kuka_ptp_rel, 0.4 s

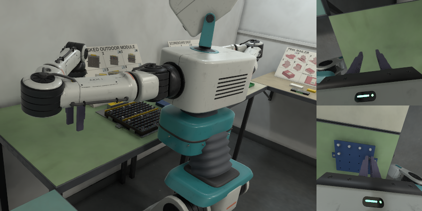R joints 118 70 -123 130 -87 79 -41, 342 -290 44, 0 0 -100, -99 -14 0, 8. L joints 82 90 -74 133 96 -96 -38, 300 360 90, 0 0 -100, 99 14 0, 50. Torso joints 287. Base. Camera -501 755 551, 66 -65 -38, -66 -74 13

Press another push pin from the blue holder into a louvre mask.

R: PTP_REL {A1 2.86, A2 -11.02, A3 4.27, A4 3.61, A5 7.17, A6 -0.90, A7 12.62}
R: GRIP(0.0)
L: PTP_REL {A1 0.08, A2 -0.07, A3 0.07, A4 -0.03, A5 0.09, A6 -0.13, A7 0.05}
